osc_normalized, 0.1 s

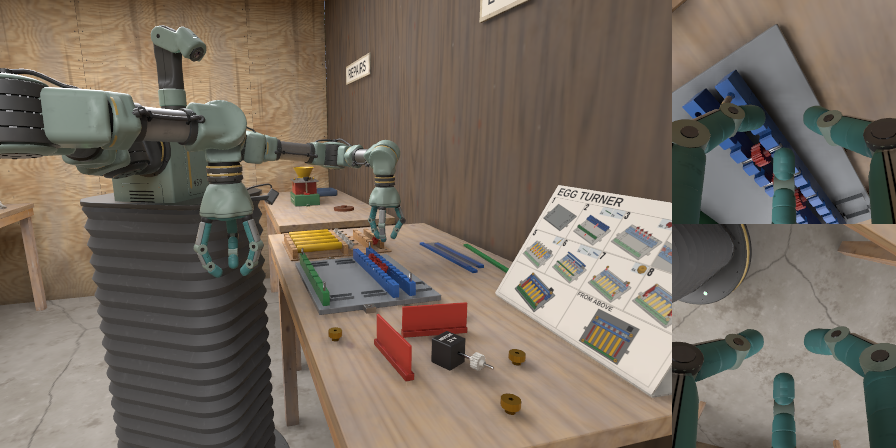R 340 -297 165, 0 0 -100, 43 -90 0, 37, tips 0 -26 146, 23 13 147, -23 13 147. L 508 295 88, 1 0 -100, 86 51 0, 35, tips 0 25 146, 22 -12 147, -22 -13 147. Base. Camera 728 -919 387, -29 93 -21, 96 29 -2

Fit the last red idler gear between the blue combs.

[0.000, 0.000, 0.000, 0.000, 0.000, 0.000, 0.49, 0.000, 0.000, 0.000, 0.000, 0.000, 0.000, 0.000, 0.000, 0.000, -0.041, 0.137, 0.004, 0.000, 0.000, 0.000, 0.51, 0.000, 0.000, 0.000, 0.000, 0.000, 0.000, 0.000, 0.000, 0.000, 0.000, 0.000, 0.000]
